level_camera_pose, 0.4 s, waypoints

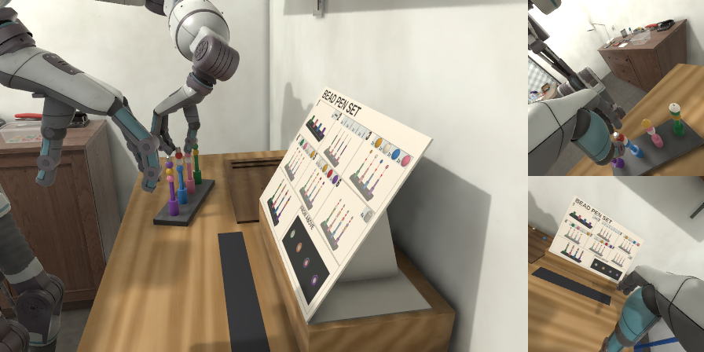R -225 193 499, 0 100 0, 100 0 -1, 119, tips 21 -14 152, 30 130 154, 6 130 155. L -223 305 985, 0 100 1, 99 0 -11, 25, tips 22 -36 153, 34 -82 154, 9 -82 154. Base. Camera 482, 0 37 93, 100 1 0
R444548375500600500600500499119t500500500i500500500m500500500 L444576496500600501599500489025t500500500i500500500m500500500 B500500500

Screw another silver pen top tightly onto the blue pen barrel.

L444576497500600501575500566021t500499500i500503500m499503501
